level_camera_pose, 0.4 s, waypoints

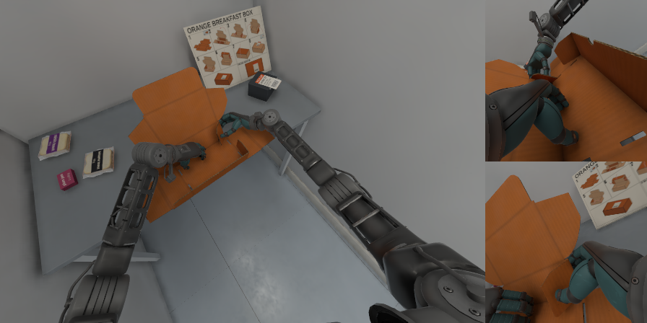R -95 580 484, -81 41 -42, -45 2 89, 44, tips 16 18 124, 21 78 126, 4 77 126, -12 77 122. L -196 617 351, -10 98 14, -75 2 -66, 54, tips 16 -12 124, 21 -81 125, 4 -82 125, -13 -83 122. Base. Camera 1435, 0 87 50, 100 0 0
R476645371419541458455502589044t500500500i500500500m500500500r500500500 L451654338490598514425502434054t500500500i500500500m500500500r500500500 B500500500

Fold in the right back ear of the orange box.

R481646366421547461455499589045t499498500i500499499 L451658336488599512425499434057t498502500i502498500r500501500
